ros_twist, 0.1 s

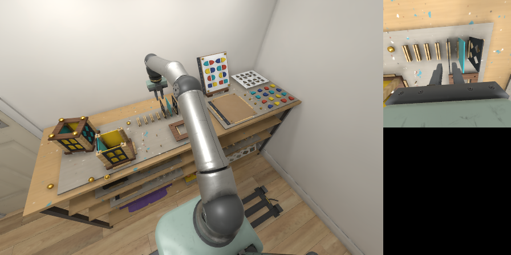R 737 -23 170, 0 0 -100, 1 -100 0, 22. Base. Camera 2 116 727, 58 -29 -76, -44 -90 0

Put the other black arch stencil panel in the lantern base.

twist: {linear: {x: 0.002, y: -0.007, z: -0.043}, angular: {x: 0.00, y: 0.00, z: 0.00}}
gripper: {position: 0.022}
cmd_vel: {linear: {x: 0.000, y: 0.000}, angular: {z: 0.00}}
